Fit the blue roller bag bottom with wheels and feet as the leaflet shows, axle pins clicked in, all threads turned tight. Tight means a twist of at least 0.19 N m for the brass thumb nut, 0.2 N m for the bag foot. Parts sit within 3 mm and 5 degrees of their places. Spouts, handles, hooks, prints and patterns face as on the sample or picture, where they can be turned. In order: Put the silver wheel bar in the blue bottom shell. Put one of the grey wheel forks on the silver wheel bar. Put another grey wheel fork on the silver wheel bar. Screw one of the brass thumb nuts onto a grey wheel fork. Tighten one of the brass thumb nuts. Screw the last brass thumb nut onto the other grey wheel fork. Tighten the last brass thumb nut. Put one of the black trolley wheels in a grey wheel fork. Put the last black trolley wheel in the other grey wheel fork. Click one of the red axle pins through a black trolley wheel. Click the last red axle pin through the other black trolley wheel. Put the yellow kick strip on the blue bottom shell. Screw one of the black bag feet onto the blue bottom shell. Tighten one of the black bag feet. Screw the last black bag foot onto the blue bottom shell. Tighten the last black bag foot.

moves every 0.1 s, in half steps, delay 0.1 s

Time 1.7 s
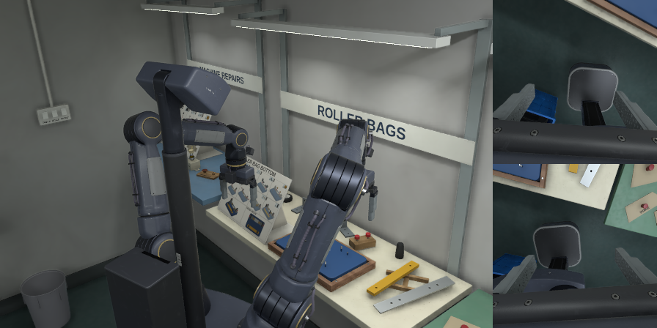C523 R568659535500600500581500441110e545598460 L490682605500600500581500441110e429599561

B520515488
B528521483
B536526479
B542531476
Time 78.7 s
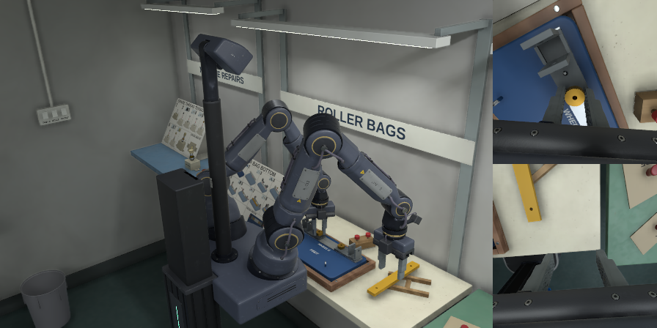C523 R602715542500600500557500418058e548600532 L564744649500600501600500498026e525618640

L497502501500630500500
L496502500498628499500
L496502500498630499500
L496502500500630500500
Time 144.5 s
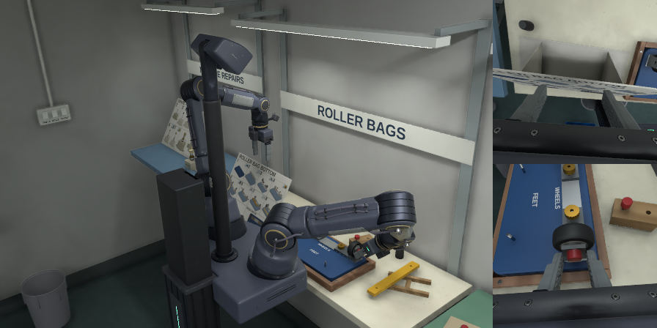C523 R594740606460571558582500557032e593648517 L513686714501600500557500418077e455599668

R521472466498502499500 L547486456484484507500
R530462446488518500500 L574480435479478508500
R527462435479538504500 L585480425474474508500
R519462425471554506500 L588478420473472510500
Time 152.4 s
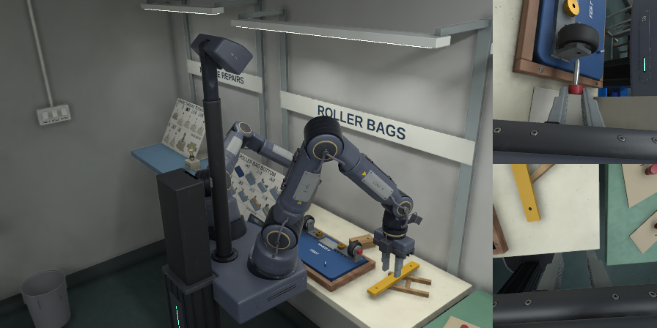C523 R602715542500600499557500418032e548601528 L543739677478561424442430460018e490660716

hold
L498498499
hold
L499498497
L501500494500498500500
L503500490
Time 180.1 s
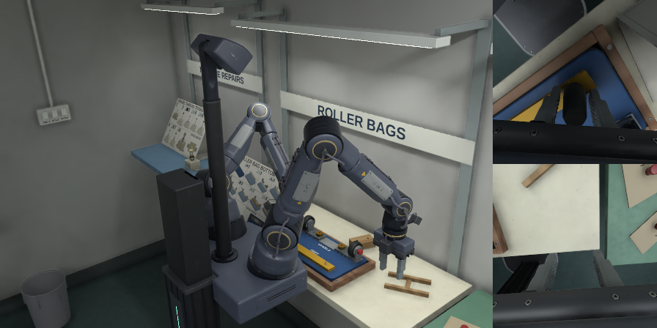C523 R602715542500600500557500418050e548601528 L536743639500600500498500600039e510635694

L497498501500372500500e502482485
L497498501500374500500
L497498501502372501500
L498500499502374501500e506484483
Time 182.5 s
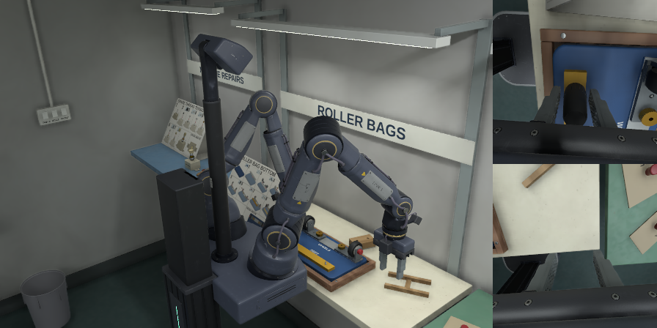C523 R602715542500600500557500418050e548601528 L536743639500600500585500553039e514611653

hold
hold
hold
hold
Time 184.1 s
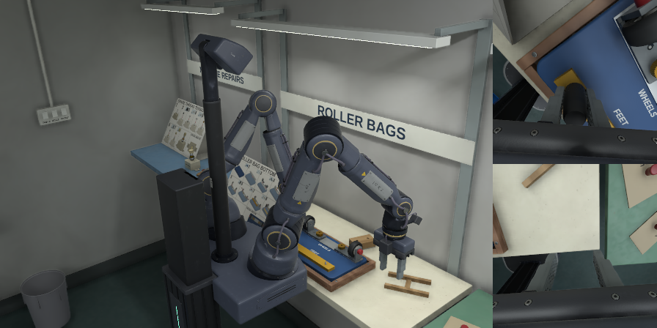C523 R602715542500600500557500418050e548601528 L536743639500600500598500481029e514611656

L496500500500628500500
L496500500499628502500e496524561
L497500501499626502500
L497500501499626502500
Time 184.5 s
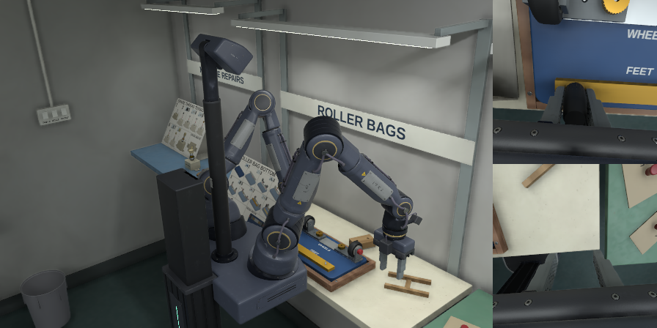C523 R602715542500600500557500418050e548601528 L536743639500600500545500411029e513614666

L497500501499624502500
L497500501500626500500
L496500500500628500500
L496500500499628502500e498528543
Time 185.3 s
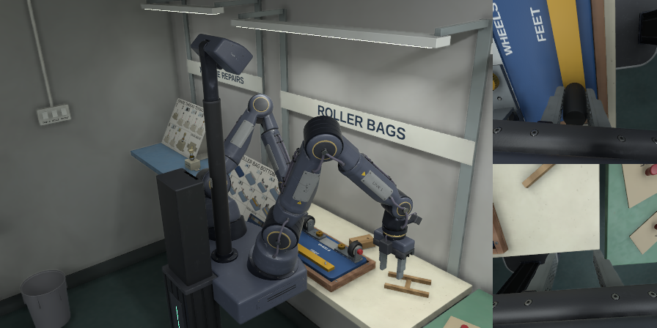C523 R602715542500600500557500418050e548601528 L536743639500600500403500474028e512624682

L497500501500628500500e500526528
L497500501500626500500
L497500501500628500500
L497500501500626500500
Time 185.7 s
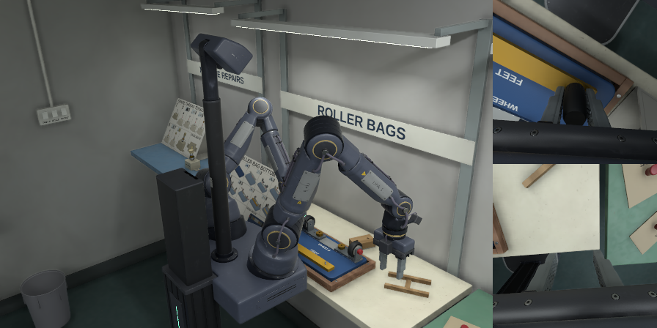C523 R602715542500600500557500418050e548601528 L536743639500600500420500560028e511628688

L497500501500626500500e497522521
L497500501500628500500
L497500501500628500500
L497500501500628500500e499522518
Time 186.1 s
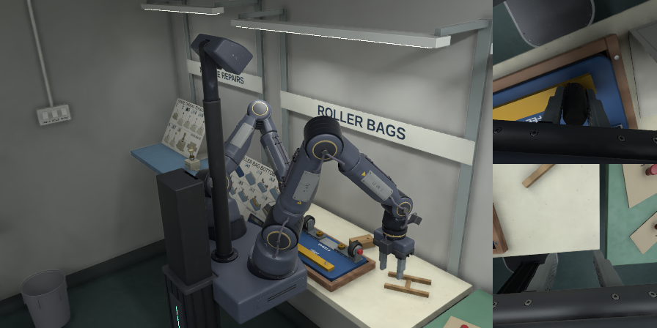C523 R602715542500600500557500418050e548601528 L536743640500600500496500600028e511632692

L498500499500628500500e496532526
L498500499500620500511
L498500499500576500500
L498500499500532500500
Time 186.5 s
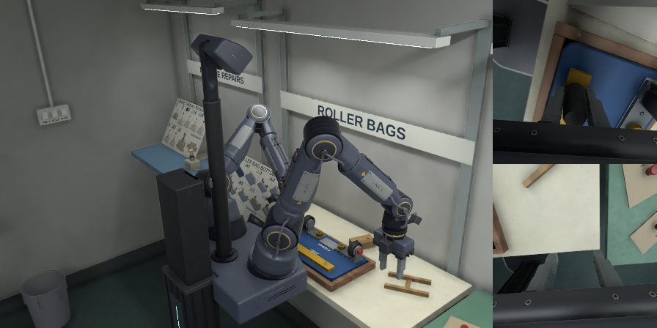C523 R602715542500600500557500418050e548601528 L536743640500600500572500569029e510637696

hold
L497498501500492500500
L497498501500450500500e500498500
L497498501500404500500
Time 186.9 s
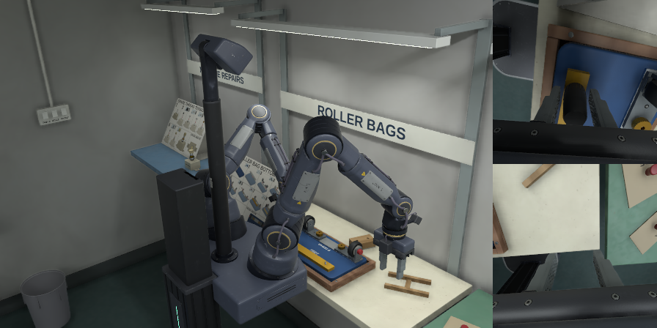C523 R602715542500600500557500418050e548601528 L536743640500600500573500568039e510637696

L498500499500376500500
L498500499500374500500e504484486
L498500499500374500500
L497498501501372498500
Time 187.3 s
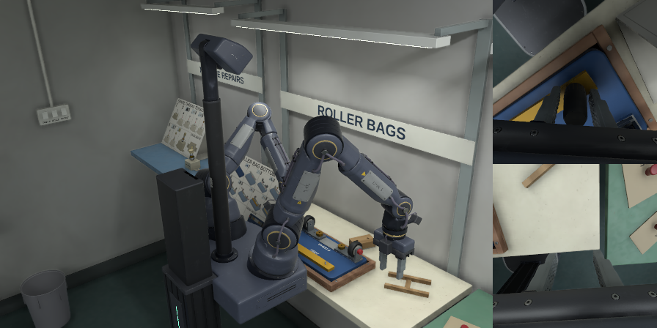C523 R602715542500600500557500418050e548601528 L536743639500600500509500600040e511635694

L497498501503370499500e502484485
L497498501500374500500
L498500499500374500500
L497498501500372500500
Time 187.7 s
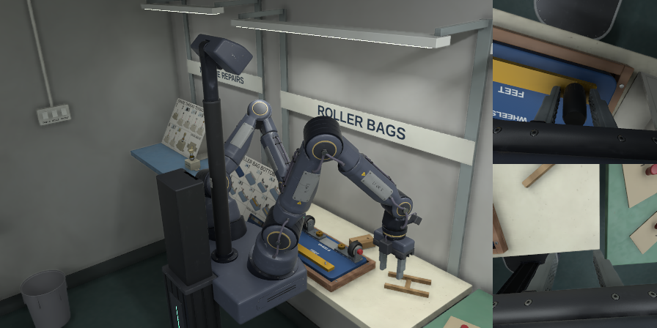C523 R602715542500600500557500418050e548601528 L536743640500600500421500561040e511632691

L497500501500372500500
L497500501500372500500e502482480
L498498499500374500500
L498498499500374500500
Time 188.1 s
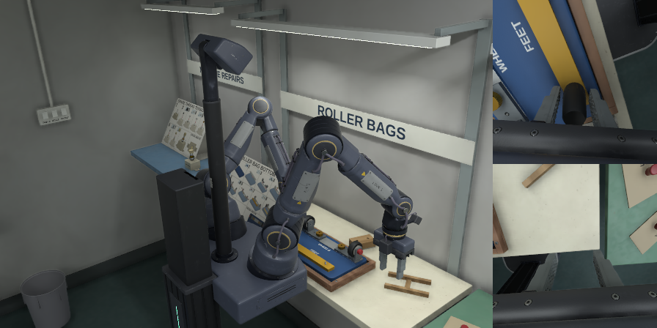C523 R602715542500600500557500418050e548601528 L536743640500600500403500477040e511627686

L498500499500370500500e503480476
L497500501500372500500
L497498501500374500500
L497498501500374500500
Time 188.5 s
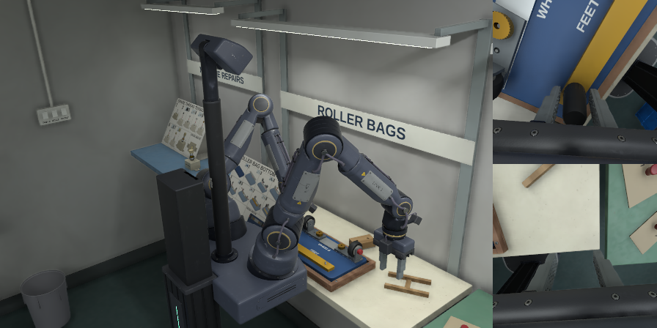C523 R602715542500600500557500418050e548601528 L536743640500600500458500409040e512623681

L498500499500372500500e505480468
L498500499500372500500
L497500501500370500500
L497498501500374500500
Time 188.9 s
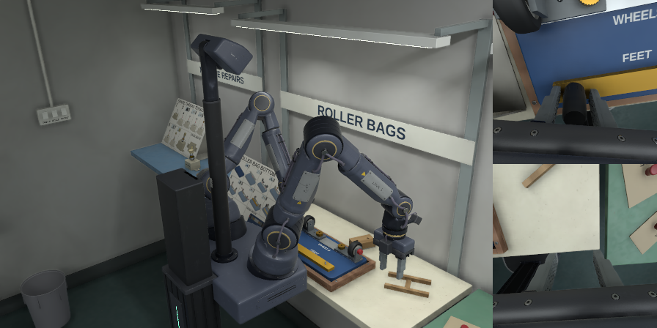C523 R602715542500600500557500418050e548601528 L536743639500600500545500411040e513618674

L497498501500374500500
L497498501500374500500e504482458
L497500501500372500500
L497500501500372500500
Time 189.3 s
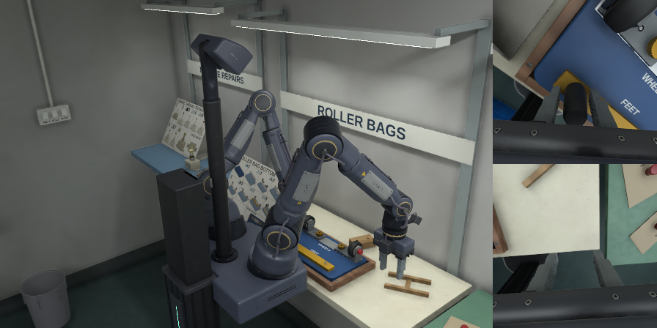C523 R602715542500600500557500418050e548601528 L536743639500600500598500479040e514614665

L498500499500374500500
L498498499500382500478e503484425
L497498501500422500500
hold
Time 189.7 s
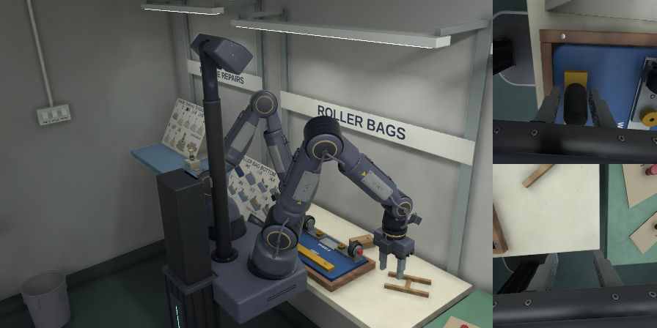C523 R602715542500600500557500418050e548601528 L536743639500600500581500559040e515611653

L497500501500494500500
hold
hold
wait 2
L497500501500552500500e501500503
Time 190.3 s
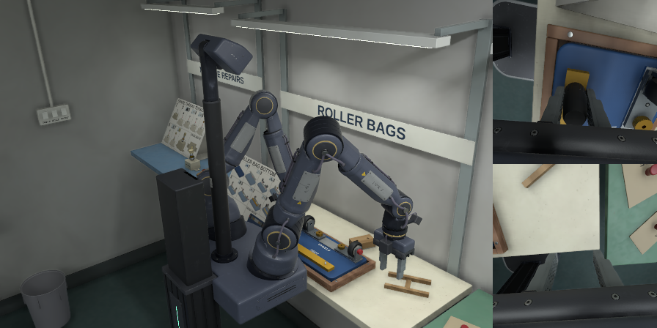C523 R602715542500600500557500418050e548601528 L536743639500600500577500564029e515610650

L497500501500600500500
L497500501500624500500
L497500501500628500500e497512552
L497500501500626500500
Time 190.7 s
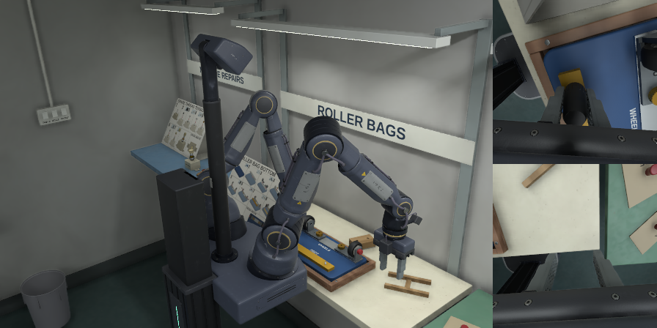C523 R602715542500600500557500418050e548601528 L536743639500600500599500514029e514611653

L497500501500626500500
L497500501500626500500
L497500501500626500500
L497500501500626500500e498524557
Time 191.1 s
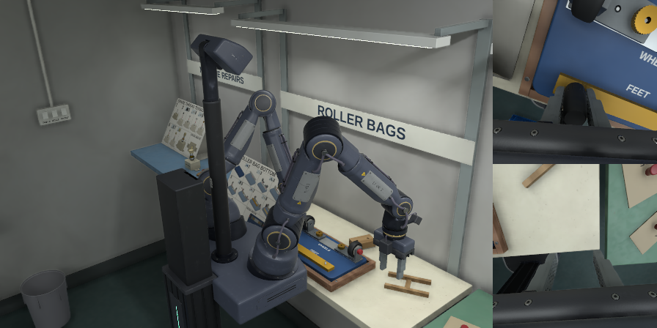C523 R602715542500600500557500418050e548601528 L536743639500600500573500431029e514613663

L497500501500628500500
L497500501499626502500
L497500501499628502500
L498500499500626500500
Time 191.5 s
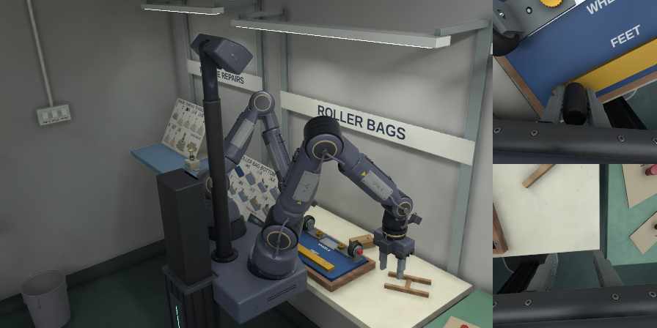C523 R602715542500600500557500418050e548601528 L536743639500600500491500400029e513618673

L498500499498626499500
L498500499497628501500
L498500499499628502500
L498500499499626502500e496526535
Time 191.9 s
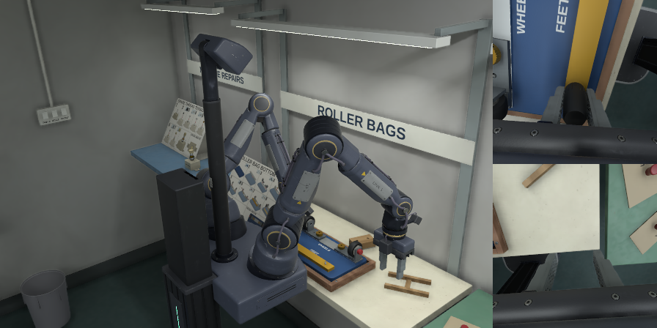C523 R602715542500600500557500418050e548601528 L536743640500600500417500444029e512622680

L498500499499626502500
L498500499499626502500
L498500499499626502500
L498500499499626502500
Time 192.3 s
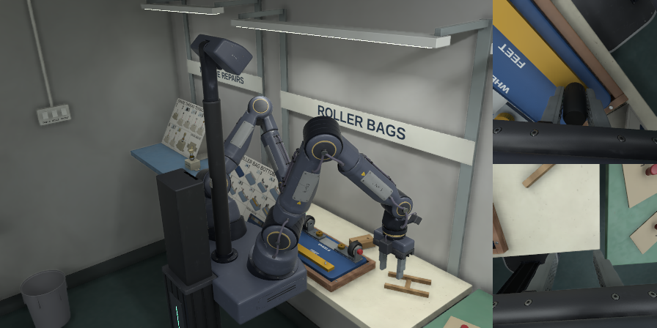C523 R602715542500600500557500418050e548601528 L536743640500600500402500519029e512627686

L498500499500626500500
L497500501500626500500e500524523
L497500501500626500500
L497500501500630500500
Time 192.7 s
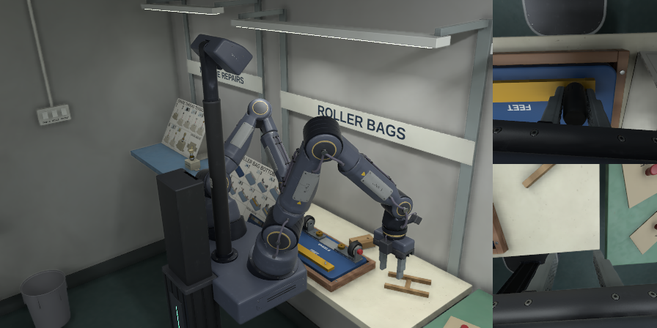C523 R602715542500600500557500418050e548601528 L536744640500600500463500593029e511631690

L497500501500630500500e496522519
L497500501500626500500e495532525
L497500501500618500510
L497500501500578500500
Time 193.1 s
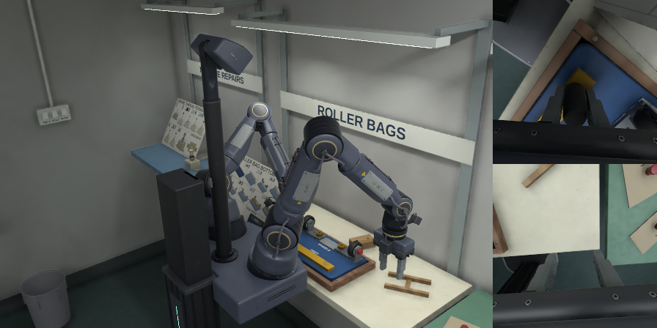C523 R602715542500600500557500418050e548601528 L536744640500600500549500587029e510636694

L498500499500532500500
hold
hold
L497498501
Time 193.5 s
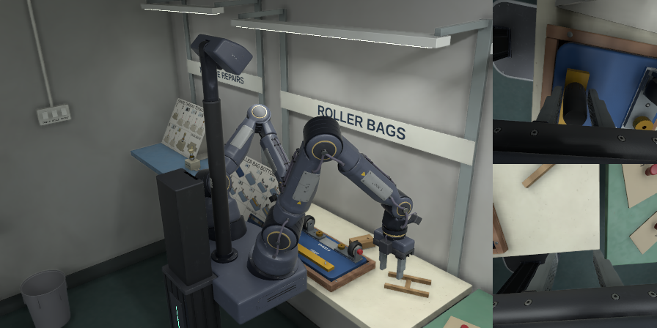C523 R602715542500600500557500418050e548601528 L536744639500600500577500564039e510637696

L497498501500490500500
L497498501500450500500e501498498
L498500499500406500500
L498500499500380500500
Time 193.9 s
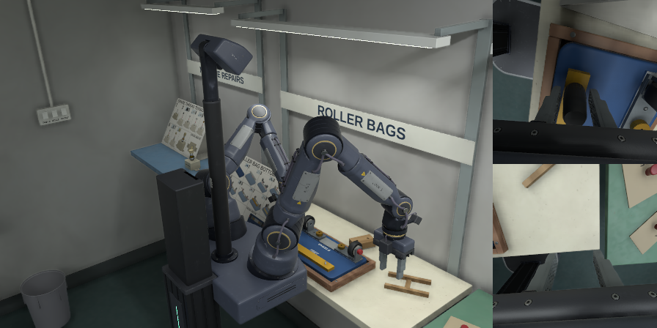C523 R602715542500600500557500418050e548601528 L536744640500600500568500574039e510637696

L497500501500374500500e501484487
L497498501500370500500
L497498501500372500500e501486487
L498498499500374500500
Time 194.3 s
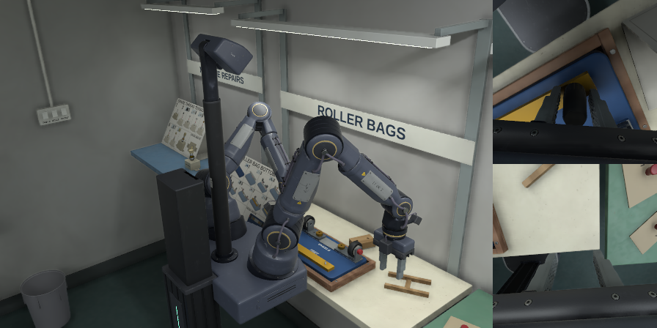C523 R602715542500600500557500418050e548601528 L536744640500600500488500599039e511634693

L497500501502372501500
L498498499502374501500e504484481
L497498501502374501500
L498500499501372498500
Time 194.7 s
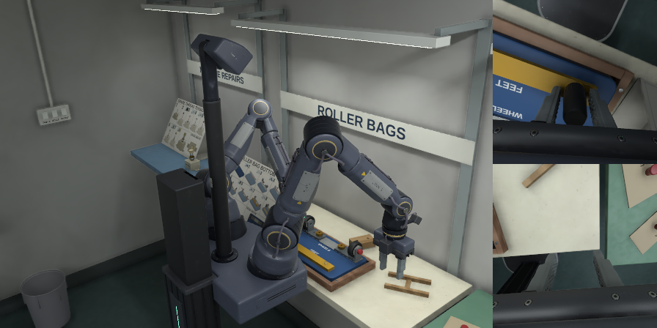C523 R602715542500600500557500418050e548601528 L536744640499600500416499554039e511630689

L497500501501374498500
L497498498500374500500e501482482
L497498501500374500500
L497500501500372500500
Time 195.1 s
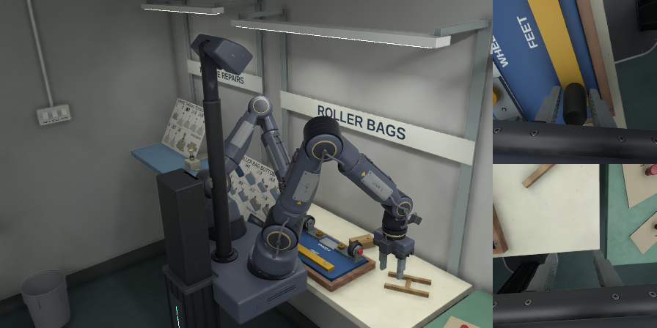C523 R602715542500600500557500418050e548601528 L536744639500600500405500468039e512626685

L497500501500374500500
L498498499500376500500
L498498499500372500500e503482472
L498498499500372500500
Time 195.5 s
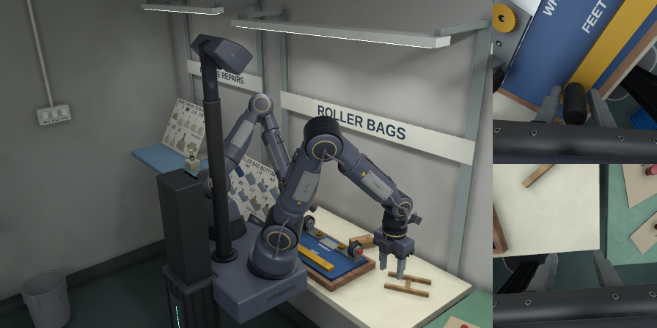C523 R602715542500600500557500418050e548601528 L536744639500600500465500406039e512622679

L497500501500376500500
L497500501500376500500
L497500501500380500479
L497498501500420500500e502488478
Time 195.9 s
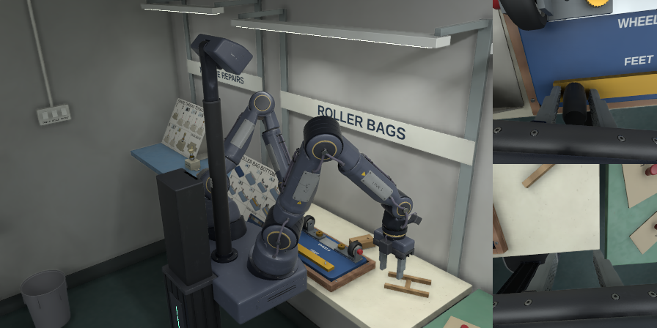C523 R602715542500600500557500418050e548601528 L536744639500600500550500414039e513617672

hold
hold
hold
hold
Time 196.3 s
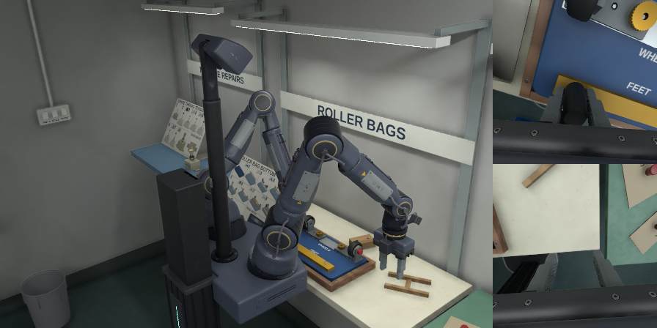C523 R602715542500600500557500418050e548601528 L536743639500600500577500436029e513616669

hold
hold
L497500501500508500500
L497500501500548500500
L497500501500592500500
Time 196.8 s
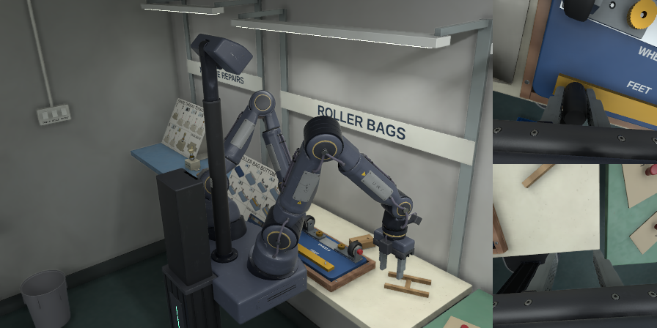C523 R602715542500600500557500418050e548601528 L536743639500600500574500432029e513616669

L498500499500618500500
L498500499500622500500
L498500499500624500500e496526542
L498500499500622500500
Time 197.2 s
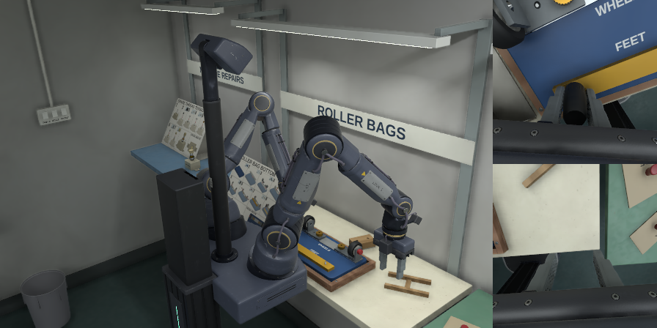C523 R602715542500600500557500418050e548601528 L536744640500600500501500400029e513619675

L498500499500622500500
L498500499500622500500
L498500499500622500500
L498500499500624500500e499524529
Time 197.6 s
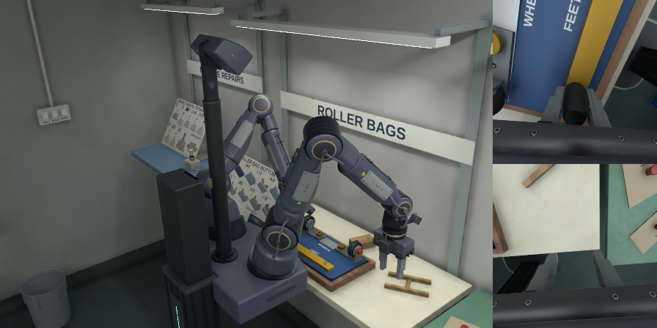C523 R602715542500600500557500418050e548601528 L536744640500600500425500434029e512624682

L498500499500624500500
L498500499500622500500
L498500499499626502500
L498500499499626502500
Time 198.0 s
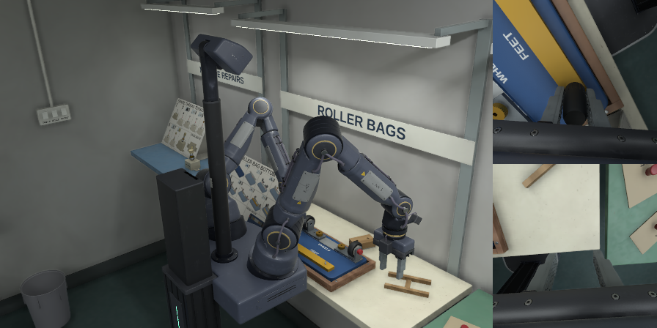C523 R602715542500600500557500418050e548601528 L536744640500600501401500514029e512628687

L498500499499626502500e499526525
L498500499499624502500
L497500498499622502500
L496500500500624500500
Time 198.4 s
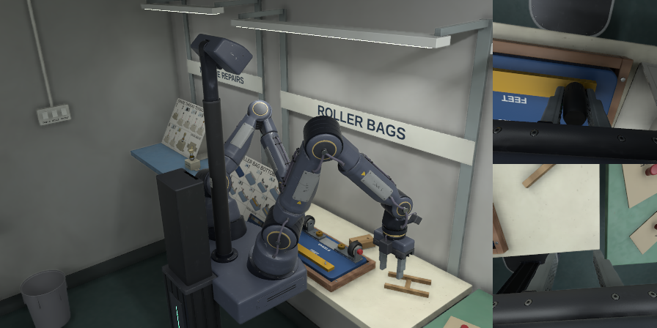C523 R602715542500600500557500418050e548601528 L536744640500600500448500585029e511632691

L496500500500624500500
L497500501500626500500e497520517
L498500499500626500500
L498500499500620500500
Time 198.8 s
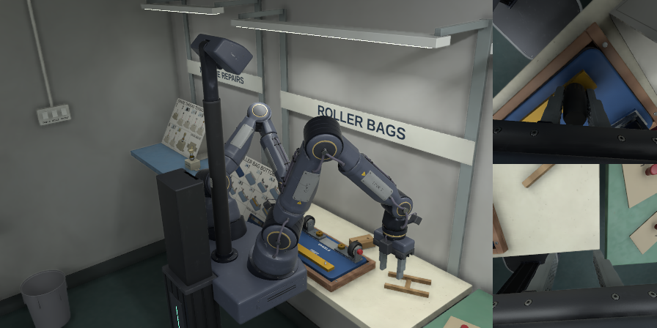C523 R602715542500600500557500418050e548601528 L536744640500600500529500596030e511635694

L498500499500582500500
L499500497500536500500
L498500499
hold
